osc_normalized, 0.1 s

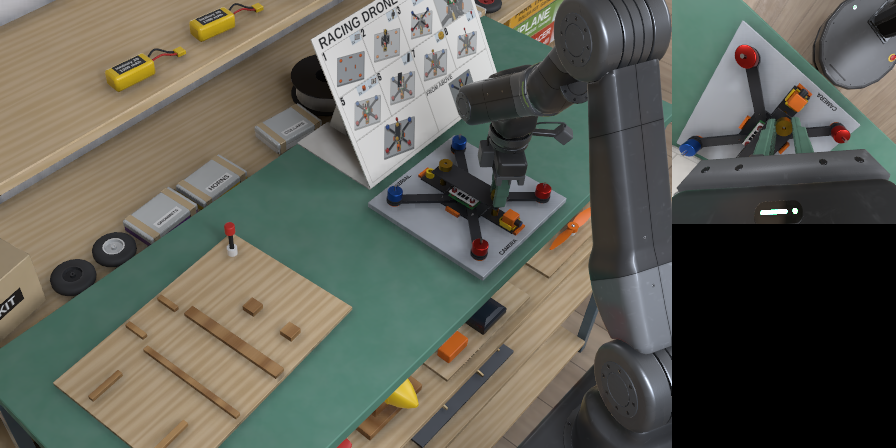R 477 -257 929, 0 0 -100, -71 70 0, 22. Base. Camera -73 733 2004, 47 -50 -73, -72 -70 1

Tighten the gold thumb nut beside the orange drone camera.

[0.000, 0.000, 0.000, 0.000, 0.002, -0.323, 1.00, 0.000, 0.000, 0.000]
